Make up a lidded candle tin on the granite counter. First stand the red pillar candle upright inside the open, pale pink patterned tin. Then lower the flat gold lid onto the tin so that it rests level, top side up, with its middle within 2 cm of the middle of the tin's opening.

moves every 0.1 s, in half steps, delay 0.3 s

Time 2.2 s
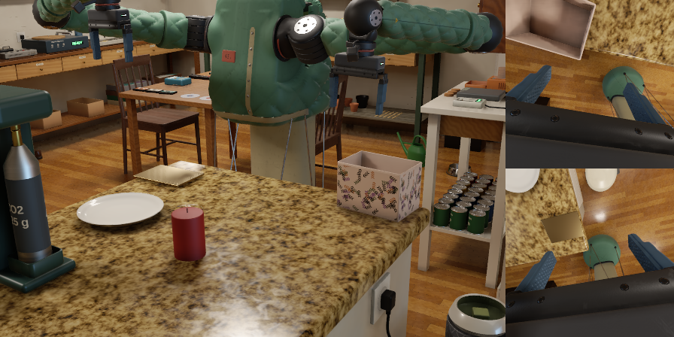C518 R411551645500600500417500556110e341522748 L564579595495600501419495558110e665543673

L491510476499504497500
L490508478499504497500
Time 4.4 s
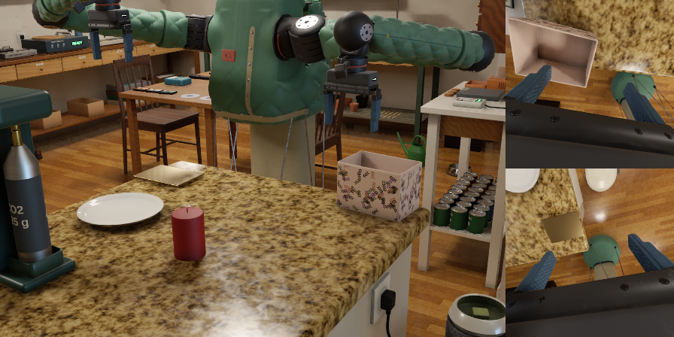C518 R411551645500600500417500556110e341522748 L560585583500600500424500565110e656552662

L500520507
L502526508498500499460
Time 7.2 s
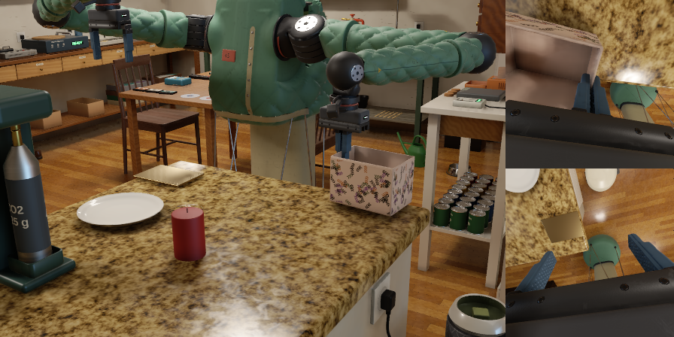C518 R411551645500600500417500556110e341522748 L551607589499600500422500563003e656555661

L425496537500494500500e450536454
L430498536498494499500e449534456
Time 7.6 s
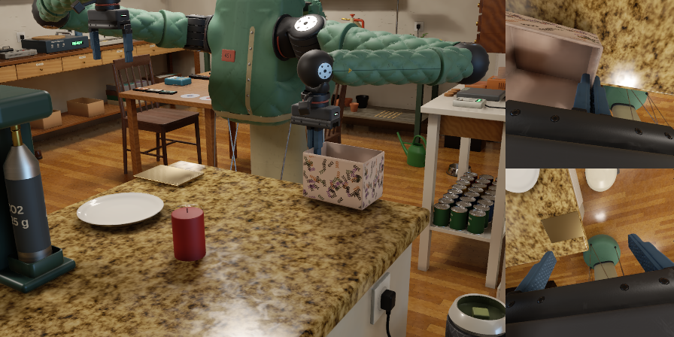C518 R411551645500600500417500556110e341522748 L536607596499600500419499559003e648562653

L489514507500500500527
hold
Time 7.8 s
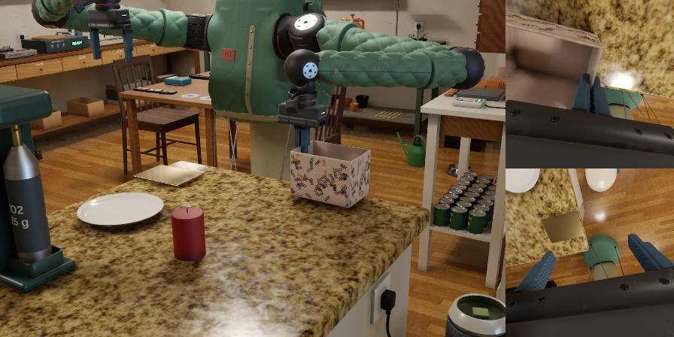C518 R411551645500600500417500556110e341522748 L529608599500600500418500557003e644564650

hold
L501498503
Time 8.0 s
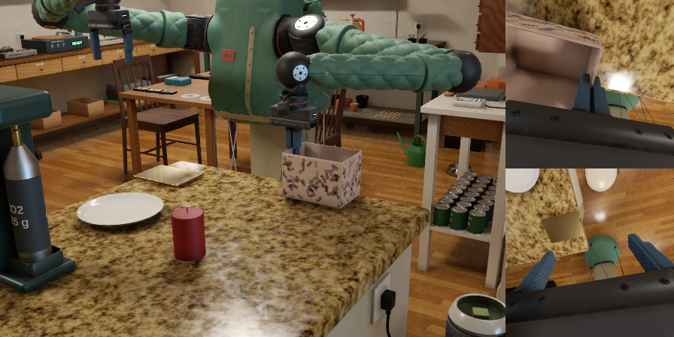C518 R410551645500600500417500556110e341522748 L527610600499600500418499557003e644565650

hold
hold
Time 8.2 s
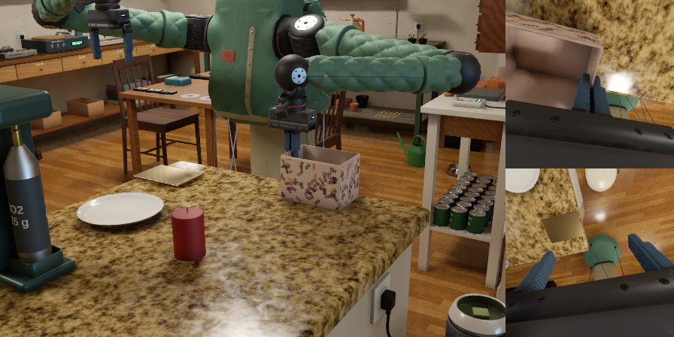C518 R411551645500600500417500556110e341522748 L527610600499600500418499557024e644564650

hold
hold
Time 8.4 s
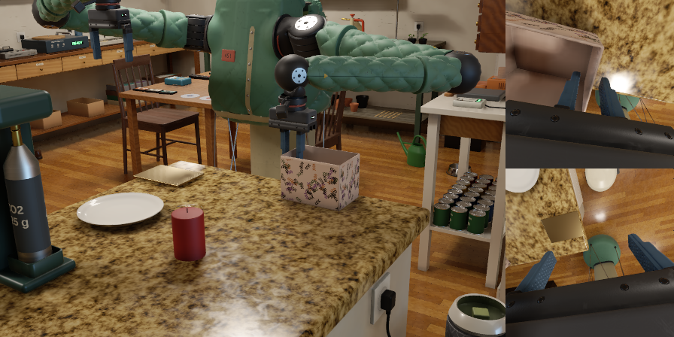C518 R411551645500600500417500556110e341522748 L527611601500600500418500557030e643565650

hold
hold
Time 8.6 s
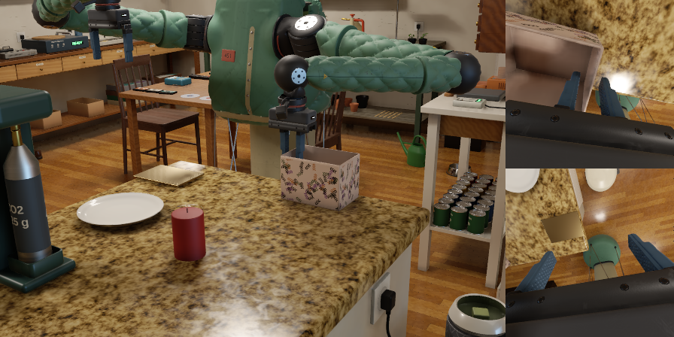C518 R411551645500600500417500556110e341522748 L527611600500600500418500557030e643565650

L500476504
L499454502500500500503
L494428494
L485416482500500500511
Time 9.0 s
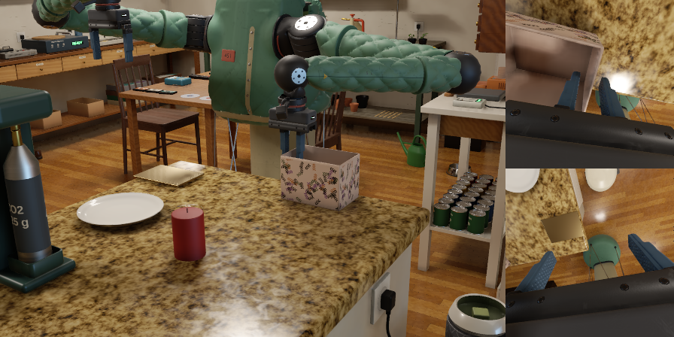C518 R411551645500600500417500556110e341522748 L527610600500600500418500557030e643564650

L463436453
L442468422498500499508
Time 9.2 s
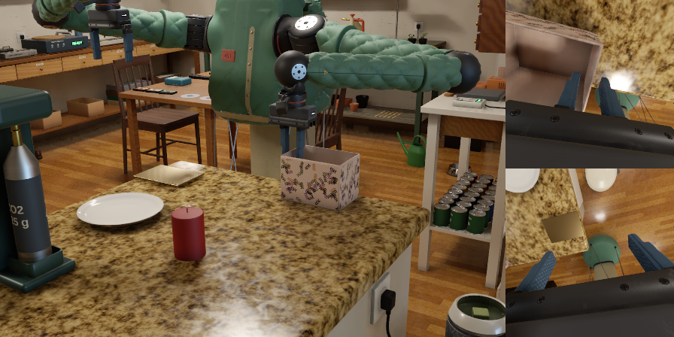C518 R411551645500600500417500556110e341522748 L527603600500600500418500557033e642564649

L428488402
L429496400500500500509
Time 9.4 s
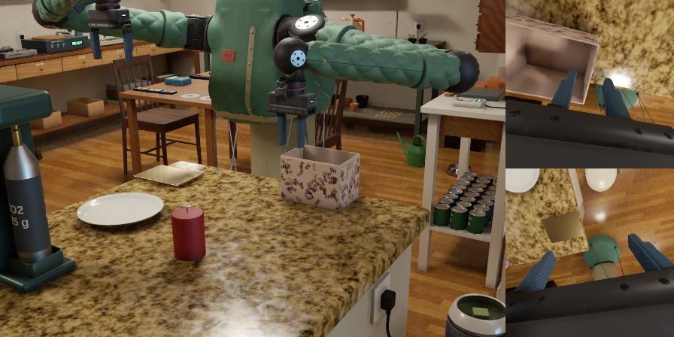C518 R411551645500600500417500556110e341522748 L525596598499600500418500557041e638565645

R500496504 L432496402e389524439
L434496403498500499509e389516444
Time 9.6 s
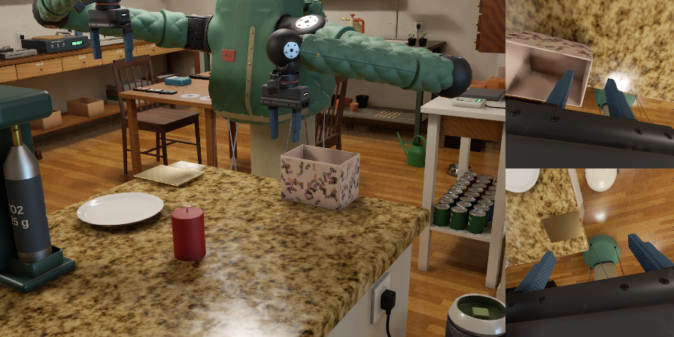C518 R411551645500600500417500556110e341522748 L518594588500600500418500557049e627569638

R500494507 L431494401e385508446
L430498403497500501509
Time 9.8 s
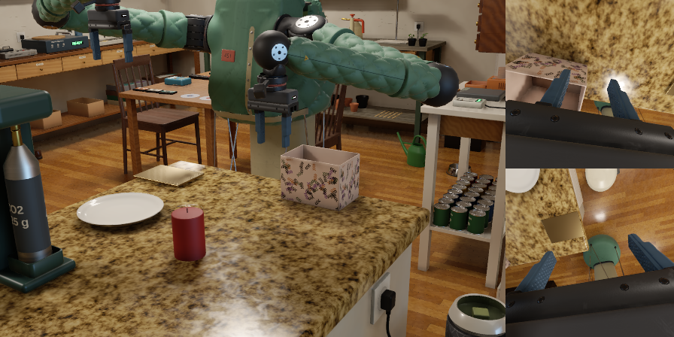C518 R411551644500600500417500556110e341522748 L511594577500600501418499557058e618571632

L429498400
L431500401498498499509
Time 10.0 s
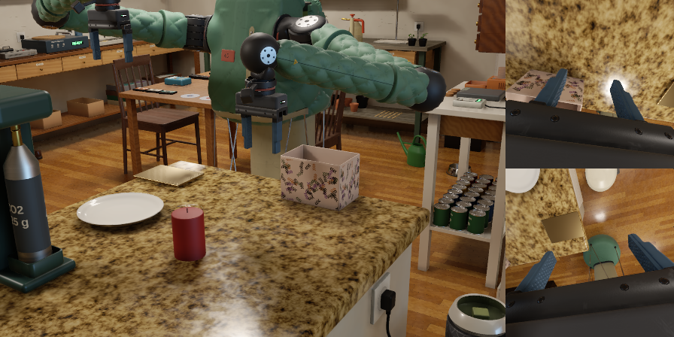C518 R411551645500600500417500556110e341522748 L504594567500600501418499557067e607572627

L431496401
L431496401496500500508
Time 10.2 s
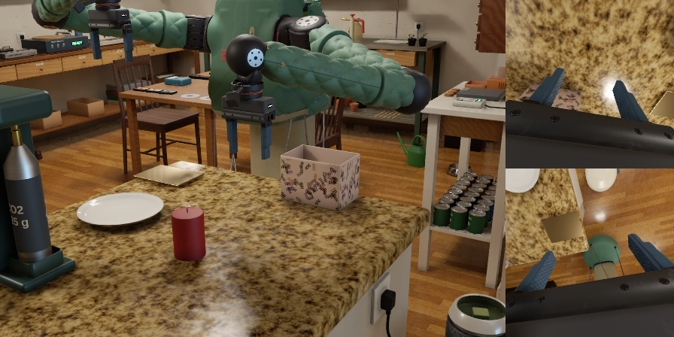C518 R411551645500600500417500556110e341522748 L496594556500600501418499557076e596572623

L431498401e357472471
L433502405496500500507
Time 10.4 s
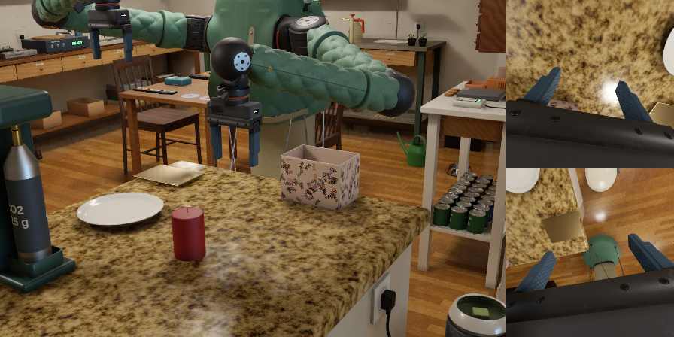C518 R410551645500600500417500556110e341521748 L487594543500600502417499556085e584571620

L440514413
L449528428
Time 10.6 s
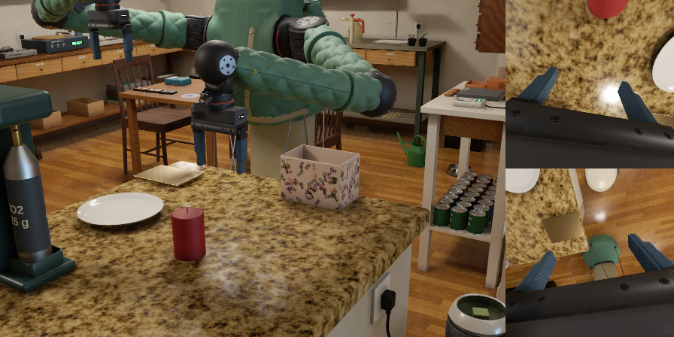C518 R411551645500600500417500556110e341521748 L482594535500600501417499556093e571569617

L470536457
L486534480
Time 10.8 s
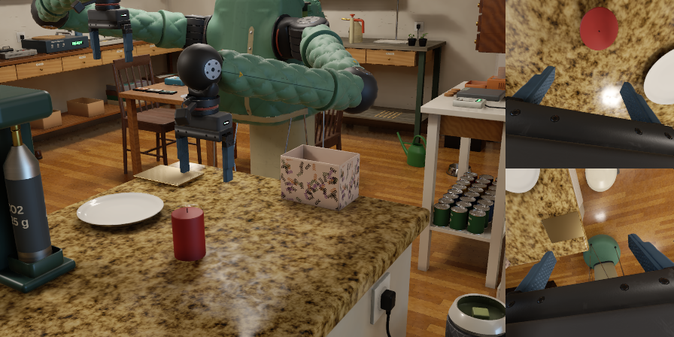C518 R411551645500600500417500556110e341521748 L473596523500600501417499556100e558565616

L500522496
L502506501
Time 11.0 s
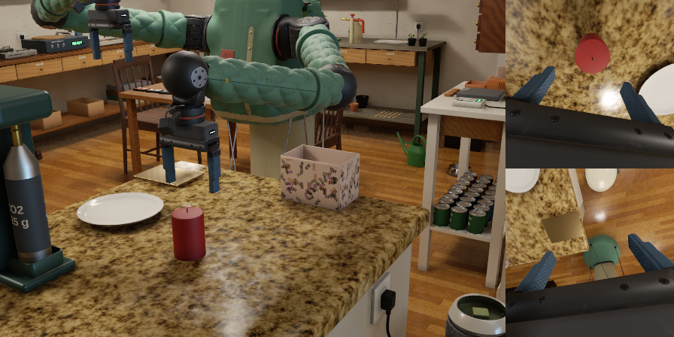C518 R410551645500600500417500556110e341521748 L470599518500600501417499556100e549565616

hold
hold
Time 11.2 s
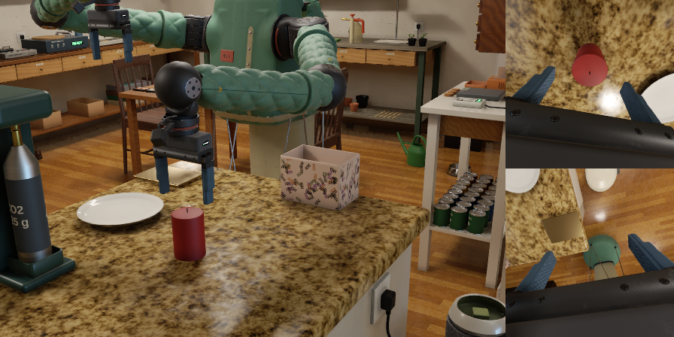C518 R411551645500600500417500556110e341521748 L469603517500600500417500556100e549566616

L499514506500500500497
L498534508501500498495
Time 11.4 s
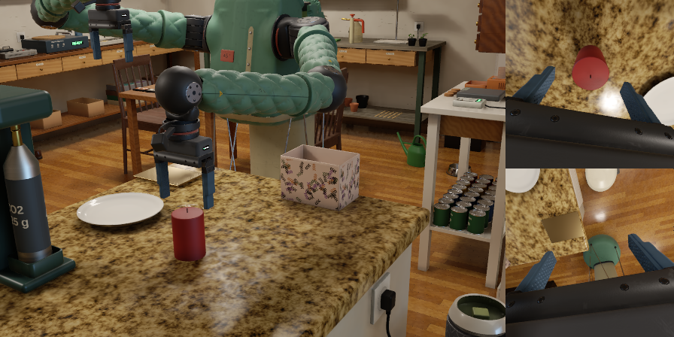C518 R411551645500600500417500556110e341521748 L469603516500600500417500556100e549566616

R501498503 L499556509
L499562509
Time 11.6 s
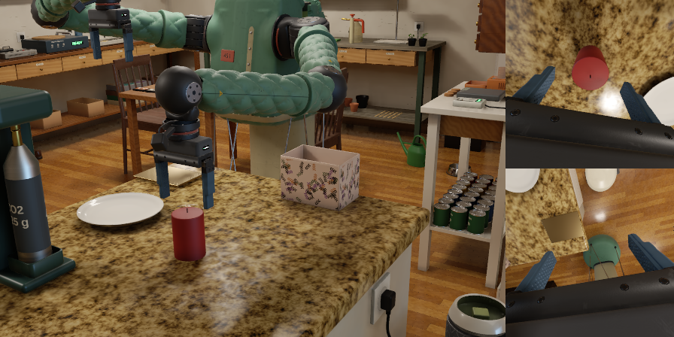C518 R410551645500600500417500556110e341521748 L469604517500600500417500556100e549566616

L501554505
R500496504 L500540504
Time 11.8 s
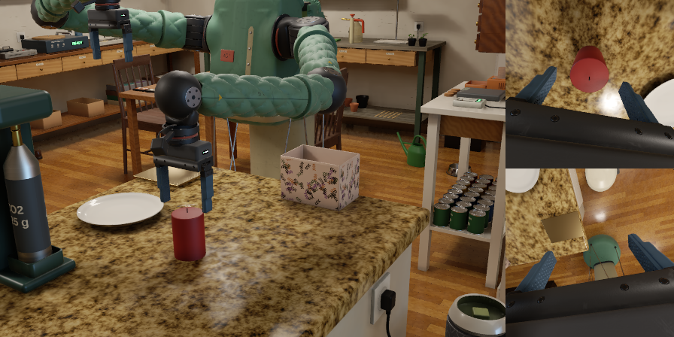C518 R410551645500600500417500556110e341521748 L469610517501600500417500556095e548569616

L500518504
Le467496501
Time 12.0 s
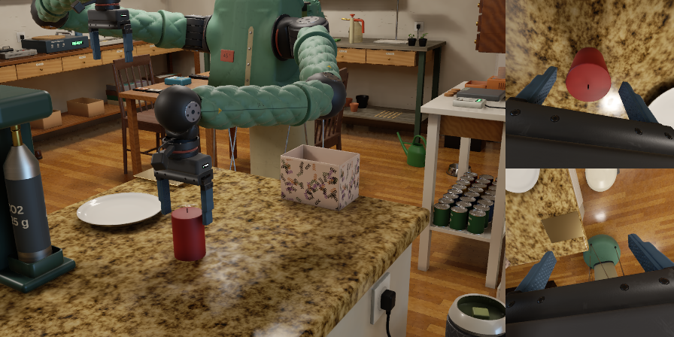C518 R411551645500600500417500556110e341521748 L469615517501600500417501556095e549573617

L500496504
hold
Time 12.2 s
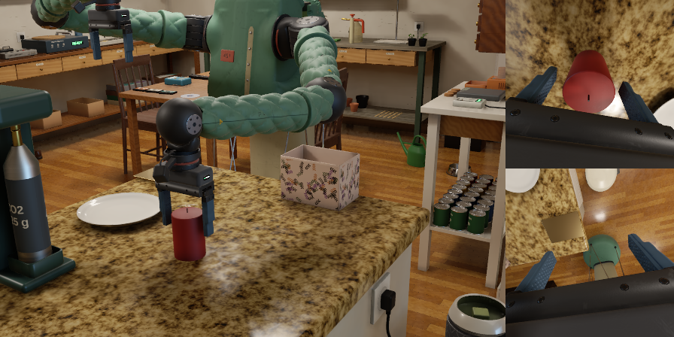C518 R411551645500600500417500556110e341521748 L469620517501600500417501556095e549574617

L500496504500500500460
L500496504500500500460
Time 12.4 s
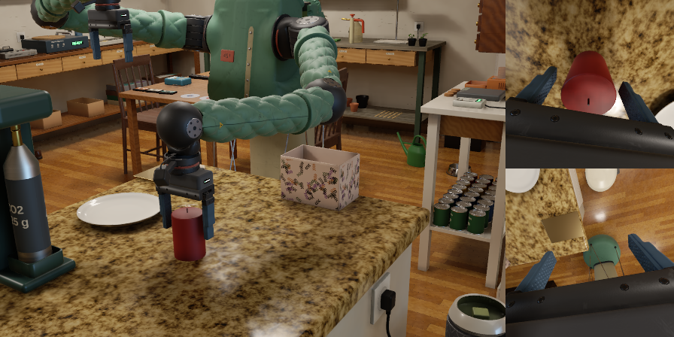C518 R410551645500600500417500556110e341521748 L469619517501600500417501556095e549573617

L500496504499500502460
L500496504499500502460
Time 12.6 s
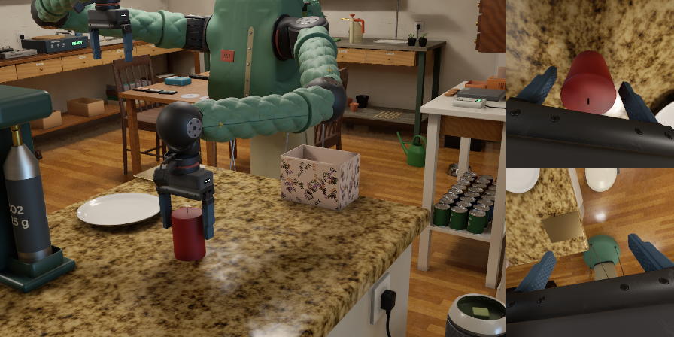C518 R411551645500600500417500556110e341521748 L469620517501600500417501556095e549573617

hold
hold
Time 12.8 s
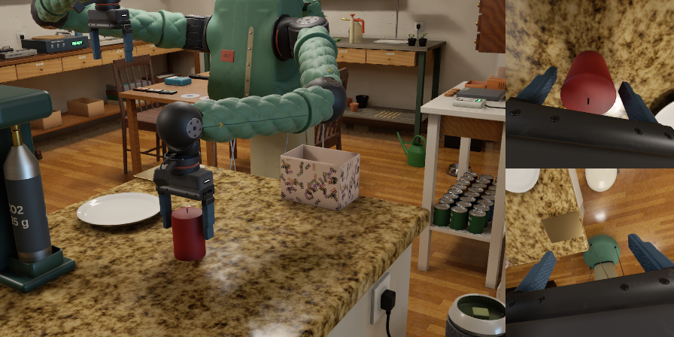C518 R411551645500600500417500556110e341521748 L469620517501600500417501556074e550574617

L500492504
L500474504
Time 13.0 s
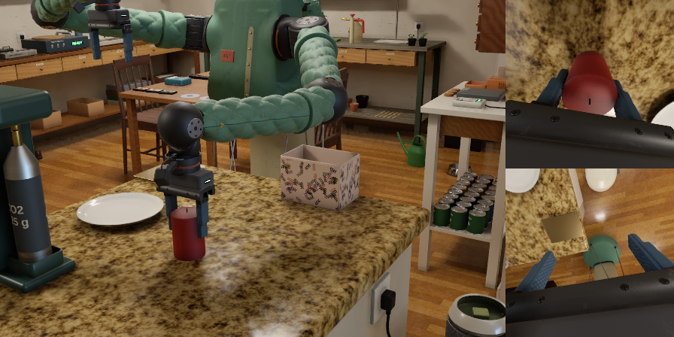C518 R411551645500600500417500556110e341521748 L469620517500600500417500556063e550574617

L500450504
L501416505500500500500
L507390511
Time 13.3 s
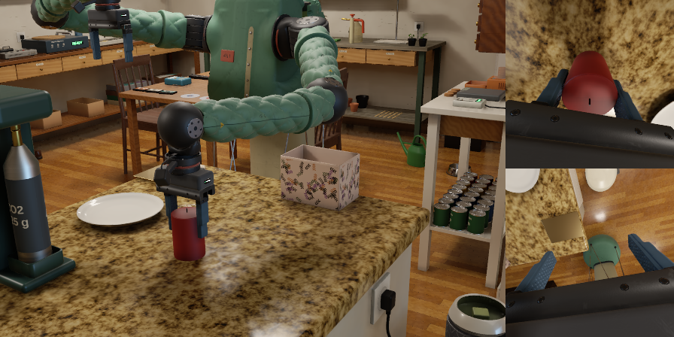C518 R410551645500600500417500556110e341521748 L469619517500600500417500556063e550573617

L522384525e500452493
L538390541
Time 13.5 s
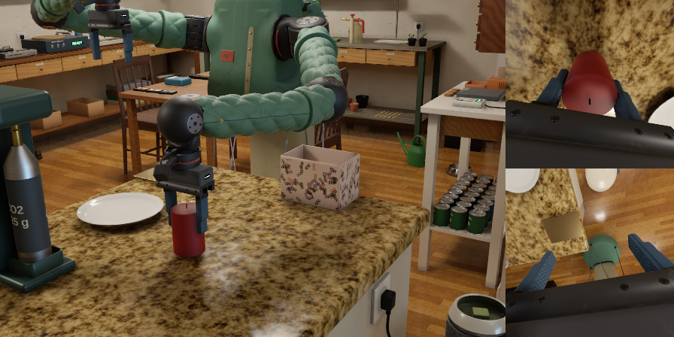C518 R410551645500600500417500556110e341521748 L469611517500600500417500556064e550570616

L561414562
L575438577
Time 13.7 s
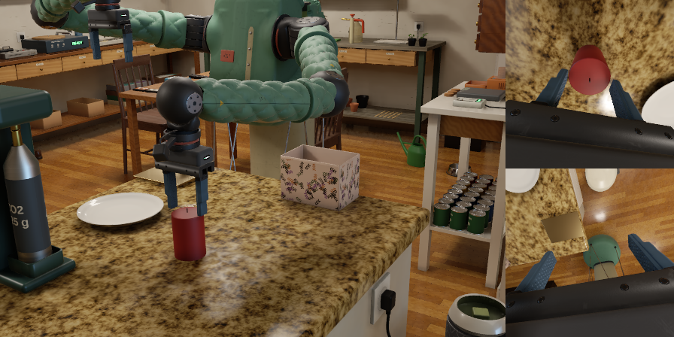C518 R410551645500600500417500556110e341521748 L470602519500600500417500556064e553566616

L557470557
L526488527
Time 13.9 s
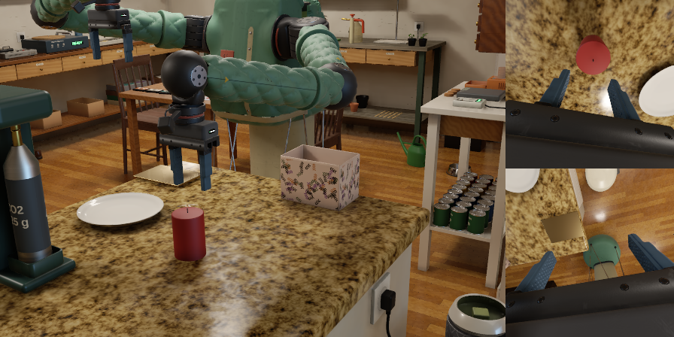C518 R410551645500600500417500556110e341521748 L477589525500600499417501556045e563564616

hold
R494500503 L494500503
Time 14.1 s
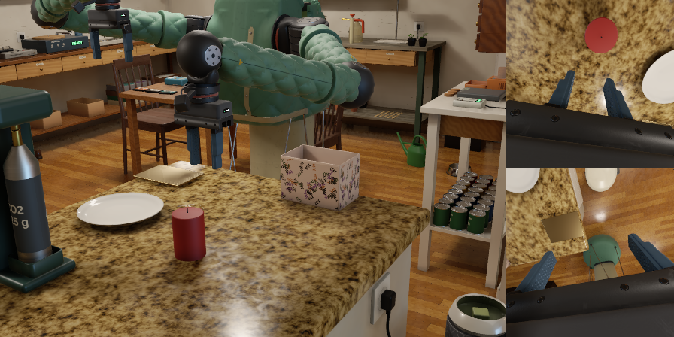C518 R411551645500600500417500556110e341521748 L483586531500600499417501556045e573565617

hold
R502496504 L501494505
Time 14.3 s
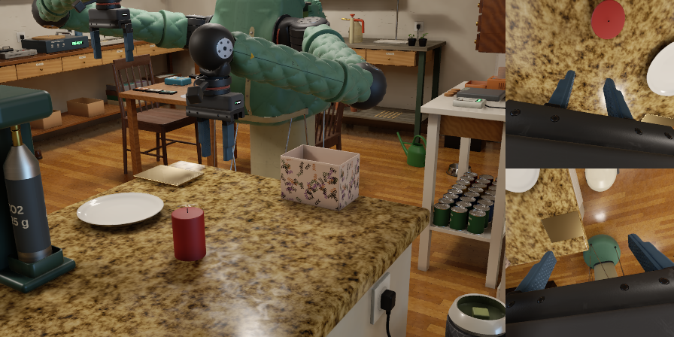C518 R411551645500600500417500556110e341522748 L484586532500600499418500557045e573565617

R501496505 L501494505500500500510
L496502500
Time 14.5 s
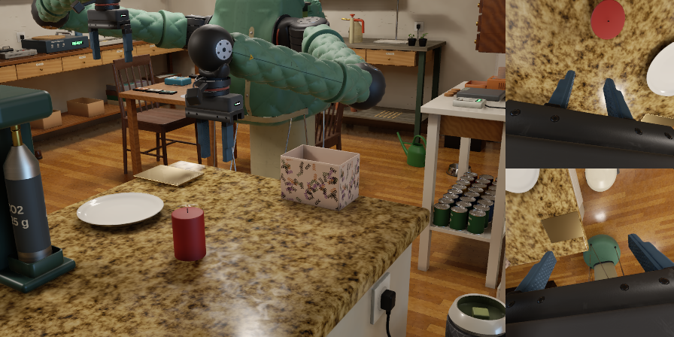C518 R410551645500600500417500556110e341522748 L484586532500600500417500556045e572565617

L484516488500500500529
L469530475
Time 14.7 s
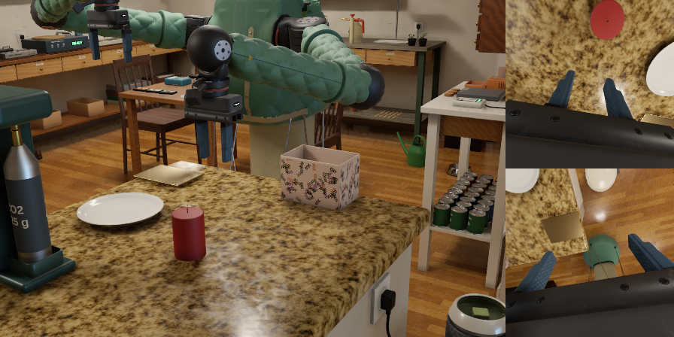C518 R410551645500600500417500556110e341521748 L484586532500600500417500556045e573565617

R499498502 L459542464500500500526
L453550458
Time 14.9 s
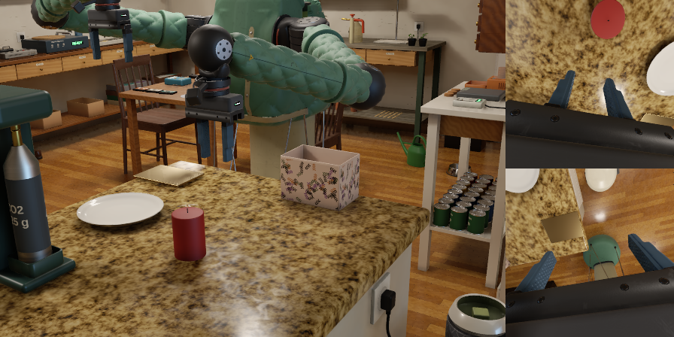C518 R410551645500600500417500556110e341522749 L484587531500600500417500556055e571566617

L454552456497500501508
R501496505 L461544463
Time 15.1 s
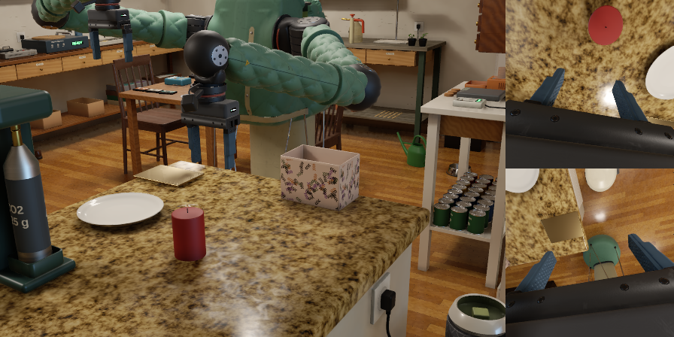C518 R410551645500600500417500556110e341522749 L480591528500600501417500556084e564566616

L473530475
L484514488
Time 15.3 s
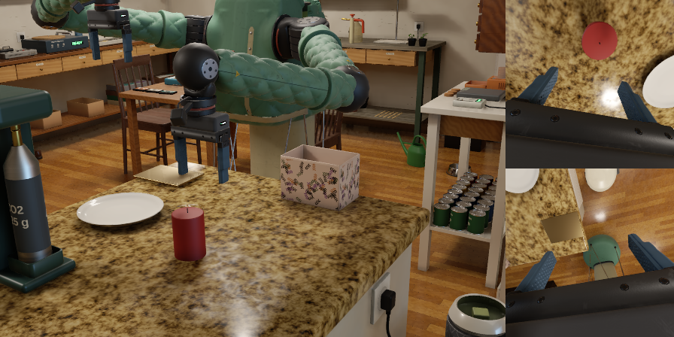C518 R410551645500600500417500556110e341522748 L473598522500600501417500556100e557567616

L495502497
hold
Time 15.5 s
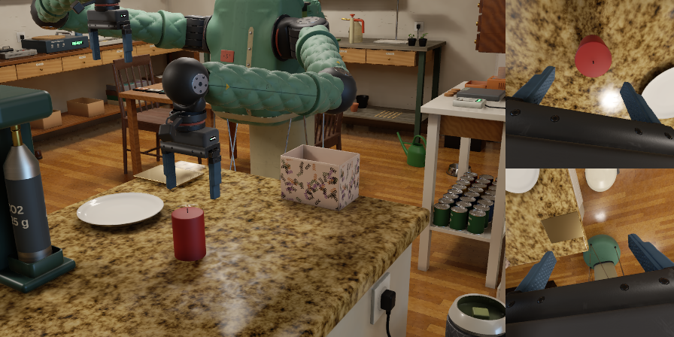C518 R410551645500600500417500556110e341521748 L470602518500600500417500556100e551567616

R501498503
L500498504500500500497
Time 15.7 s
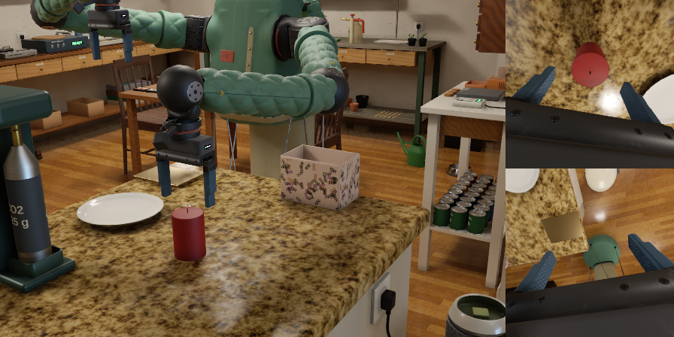C518 R410551645500600500417500556110e341521748 L469603518500600500417500556100e550567616

R499498502 L498508503
L498524503
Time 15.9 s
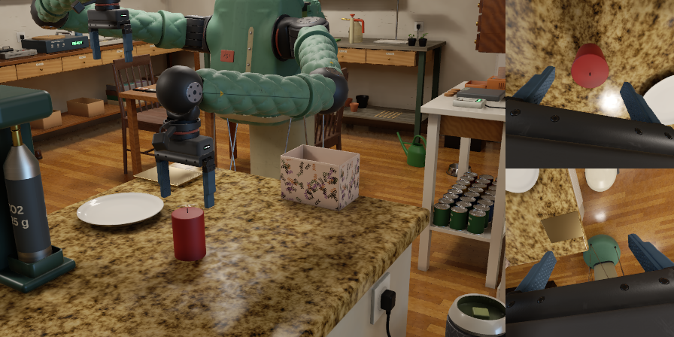C518 R410551645500600500417500556110e341522748 L469603517500600500417500557100e550567616

L498546503
L499560502
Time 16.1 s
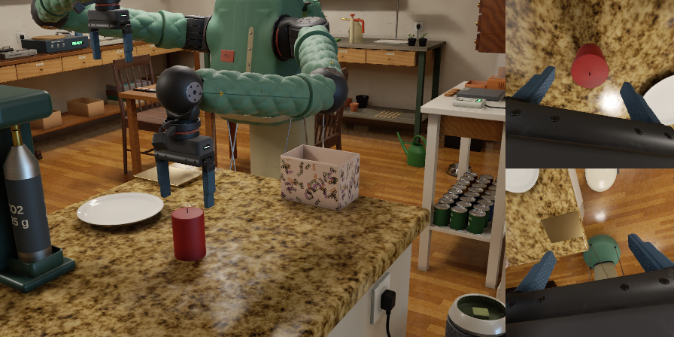C518 R410551645500600500417500556110e341522748 L469604517500600500418500557097e549567616

L499558502e465518505
R500496504 L500550504
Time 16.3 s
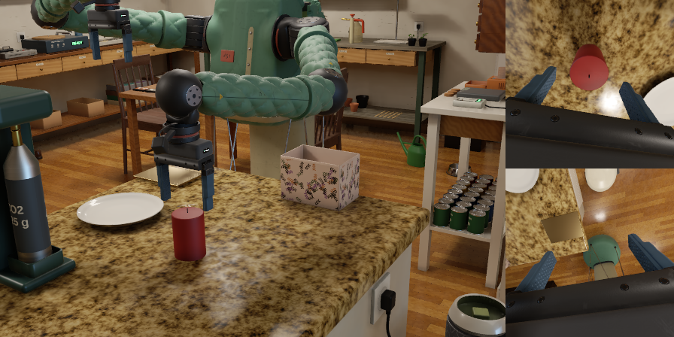C518 R410551645500600500417500556110e341522748 L469609517500600500417500557097e549570616

L500526504
L500508504
